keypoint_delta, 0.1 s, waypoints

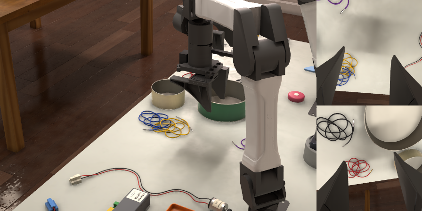R 206 624 1416, 2 100 -2, -49 0 -87, 75. L 144 629 1111, 3 100 -6, -50 -4 -87, 75. Camera 785, 0 50 87, 100 -1 0

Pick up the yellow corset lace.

L483516528487500510511498494
